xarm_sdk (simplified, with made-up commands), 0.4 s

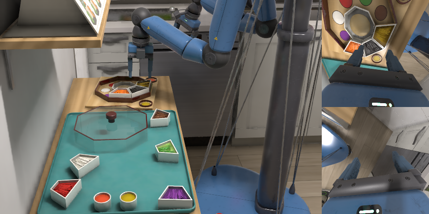R 359 -275 916, 35 -8 -93, 81 -48 34, 94. L 443 107 886, 4 0 -100, -95 -30 -4, 65. Base. Camera -9 1533 1479, 22 -87 -44, -97 -25 0
right.set_servo_cartesian([359.2, -275.2, 916.2, 159.9, -6.0, 61.7])
right.set_gripper_position(850)
left.set_servo_cartesian([443.5, 107.4, 886.0, -177.6, -0.5, -72.4])
left.set_gripper_position(589)
base.move(0.0, 0.0, 0.0)

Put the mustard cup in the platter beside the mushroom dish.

right.set_servo_cartesian([359.0, -274.6, 916.5, 159.9, -6.0, 61.7])
left.set_servo_cartesian([438.0, 226.8, 890.3, -168.8, -5.6, -54.4])
base.move(-0.1, 0.0, 0.0)
